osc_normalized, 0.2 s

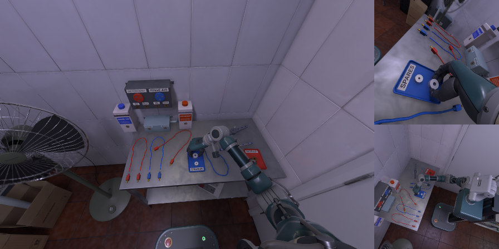R 489 -83 20, -1 0 -100, 18 98 0, 24, tips 15 26 125, 24 66 125, 6 65 126, -10 40 66, -21 39 59. Base. Camera 131 -9 679, 67 -5 -74, -8 -100 0

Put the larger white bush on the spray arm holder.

[0.001, 0.002, 0.000, 0.000, 0.000, 0.000, 0.80, 0.000, 0.044, -0.005, -0.005, 0.014, -0.005, 0.000, -0.021, -0.005, 0.000, 0.001, -0.006, 0.000, 0.000, 0.000, 0.000, 0.000, 0.000]
